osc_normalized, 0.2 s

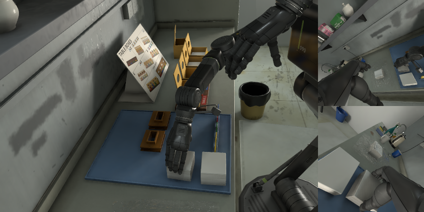R 588 135 63, 13 -6 -99, 41 91 0, 87, tips 15 -3 125, 21 100 126, 4 98 126, -12 99 122, -27 95 107. L 433 292 472, 0 0 -100, -100 0 0, 96, tips 15 12 123, 21 -106 124, 4 -106 125, -13 -107 122, -28 -104 102. Base. Camera 732 864 793, -10 -83 -56, -98 18 -9

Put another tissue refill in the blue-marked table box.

[0.001, 0.003, 0.028, 0.000, 0.000, 0.000, -0.45, 0.000, 0.000, 0.000, 0.000, 0.000, 0.000, 0.000, 0.000, 0.000, 0.000, 0.000, 0.000, 0.000, 0.000, 0.000, 0.002, 0.002, -0.001, 0.000, 0.000, 0.000, -1.00, 0.000, 0.000, 0.000, 0.000, 0.000, 0.000, 0.000, 0.000, 0.000, 0.000, 0.000, 0.000, 0.000, 0.000, 0.000, 0.000, 0.000, 0.000]
